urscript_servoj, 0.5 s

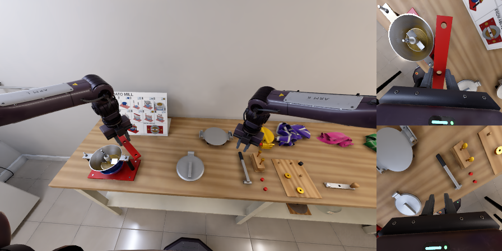R joints 108 35 -126 87 -66 16 -9, 540 -224 201, 0 0 -100, -50 -87 0, 24. L joints 110 54 -120 90 -76 11 -6, 514 342 231, 0 0 -100, 76 -65 0, 30. Torso joints 882. Base. Head 4 45. Camera 138 7 735, 71 5 -71, 7 -100 0
servoj([1.8896, 0.6079, -2.1917, 1.5266, -1.1443, 0.2800, -0.1519]) # right
rq_move(199) # right
servoj([1.9171, 0.9437, -2.0919, 1.5716, -1.3293, 0.1946, -0.1098]) # left
rq_move(186) # left
set_torso([0.882])
set_base([0.000, 0.000, 0.0000])
set_head([0.0745, 0.7806])

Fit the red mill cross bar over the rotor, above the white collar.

servoj([1.9391, 1.0921, -2.1350, 1.5352, -1.3424, 0.1671, 0.1452]) # left
rq_move(255) # left
set_base([0.000, 0.000, 0.0002])
